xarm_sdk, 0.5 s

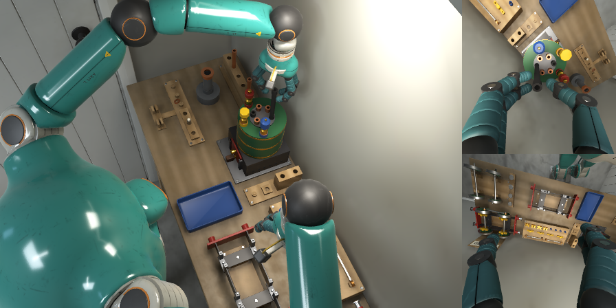R 295 -302 405, 1 -1 -100, 0 100 -1, 126, tips 0 -75 146, 12 74 147, -12 74 147. L 556 45 319, 0 1 -100, -53 85 1, 22, tips 0 20 145, 12 -19 147, -12 -19 147. Base. Camera 30 -445 1277, 31 38 -87, 80 -61 2
right.set_servo_cartesian([294.6, -302.4, 404.7, -179.7, 0.4, -180.0])
right.set_gripper_position(850)
right.move_thumb(0.0, -74.9, 145.6)
right.move_index(11.5, 73.7, 146.7)
right.move_middle(-11.5, 73.7, 146.7)
left.set_servo_cartesian([556.4, 44.8, 318.6, 179.4, 0.5, -148.1])
left.set_gripper_position(145)
left.move_thumb(0.0, 19.8, 145.4)
left.move_index(11.5, -19.1, 146.8)
left.move_middle(-11.5, -18.6, 146.7)
base.move(0.0, 0.0, 0.0)

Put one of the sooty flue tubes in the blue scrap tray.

right.move_index(11.5, 73.6, 146.8)
right.move_middle(-11.5, 73.6, 146.8)
left.set_servo_cartesian([556.2, 44.7, 318.3, 179.4, 0.5, -148.1])
left.set_gripper_position(34)
left.move_thumb(0.0, 11.2, 145.4)
left.move_index(11.5, -9.8, 146.8)
left.move_middle(-11.5, -10.2, 146.7)
